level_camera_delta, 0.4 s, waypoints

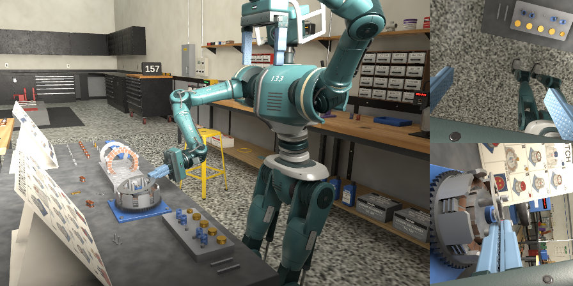R -205 376 1078, -72 22 -66, -16 -98 -14, 1. L 103 -6 768, 0 100 0, -46 0 89, 110. Base. Camera 1355, 0 23 97, 100 -1 0

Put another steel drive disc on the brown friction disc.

R500512500500500500499 L500500500
